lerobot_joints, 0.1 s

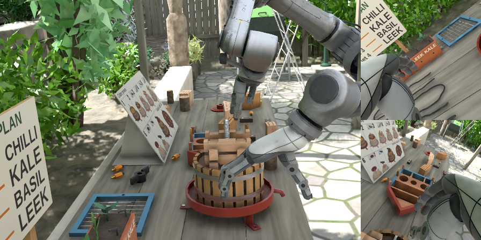R joints 127 25 -112 86 -63 100 -2, 535 -23 249, 24 -8 -97, -27 -96 1, 30, tips 15 28 134, 26 74 136, 7 74 136, -11 44 70. L joints 83 99 -87 127 74 -43 42, 587 390 203, 3 -2 -100, -96 27 -3, 104, tips 7 27 126, 25 -129 125, 7 -129 125, -12 -129 121. Torso joints 658. Base. Camera 833 1143 602, -11 -95 -29, -99 14 -7
{"right_j1.pos": 126.8, "right_j2.pos": 25.0, "right_j3.pos": -112.4, "right_j4.pos": 85.6, "right_j5.pos": -62.7, "right_j6.pos": 99.7, "right_j7.pos": -2.4, "right_grip.pos": 29, "right_thumb_x.pos": 14.8, "right_thumb_y.pos": 27.7, "right_thumb_z.pos": 134.1, "right_index_x.pos": 25.7, "right_index_y.pos": 74.0, "right_index_z.pos": 135.9, "right_middle_x.pos": 7.3, "right_middle_y.pos": 73.6, "right_middle_z.pos": 135.5, "right_ring_x.pos": -10.6, "right_ring_y.pos": 43.8, "right_ring_z.pos": 70.0, "left_j1.pos": 83.1, "left_j2.pos": 99.0, "left_j3.pos": -87.1, "left_j4.pos": 127.1, "left_j5.pos": 73.7, "left_j6.pos": -42.6, "left_j7.pos": 41.9, "left_grip.pos": 100, "left_thumb_x.pos": 6.8, "left_thumb_y.pos": 26.6, "left_thumb_z.pos": 125.6, "left_index_x.pos": 25.2, "left_index_y.pos": -128.8, "left_index_z.pos": 124.6, "left_middle_x.pos": 6.5, "left_middle_y.pos": -128.5, "left_middle_z.pos": 125.3, "left_ring_x.pos": -11.6, "left_ring_y.pos": -129.2, "left_ring_z.pos": 121.1, "t1.pos": 658.4, "forward.pos": 0.0, "left.pos": 0.0, "turn_left.pos": 0.0}

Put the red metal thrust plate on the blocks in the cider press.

{"right_j1.pos": 126.9, "right_j2.pos": 33.8, "right_j3.pos": -115.3, "right_j4.pos": 95.7, "right_j5.pos": -64.6, "right_j6.pos": 96.6, "right_j7.pos": -2.2, "right_grip.pos": 29, "right_thumb_x.pos": 14.9, "right_thumb_y.pos": 28.0, "right_thumb_z.pos": 134.3, "right_index_x.pos": 25.6, "right_index_y.pos": 73.8, "right_index_z.pos": 136.0, "right_middle_x.pos": 7.3, "right_middle_y.pos": 73.6, "right_middle_z.pos": 135.6, "right_ring_x.pos": -10.6, "right_ring_y.pos": 43.3, "right_ring_z.pos": 71.3, "left_j1.pos": 83.0, "left_j2.pos": 99.0, "left_j3.pos": -87.1, "left_j4.pos": 127.1, "left_j5.pos": 73.5, "left_j6.pos": -42.6, "left_j7.pos": 41.9, "left_grip.pos": 100, "left_thumb_x.pos": 7.2, "left_thumb_y.pos": 25.9, "left_thumb_z.pos": 125.9, "left_index_x.pos": 25.2, "left_index_y.pos": -128.8, "left_index_z.pos": 124.6, "left_middle_x.pos": 6.5, "left_middle_y.pos": -128.5, "left_middle_z.pos": 125.6, "left_ring_x.pos": -11.4, "left_ring_y.pos": -130.1, "left_ring_z.pos": 121.1, "t1.pos": 658.9, "forward.pos": 0.0, "left.pos": 0.0, "turn_left.pos": 0.0}
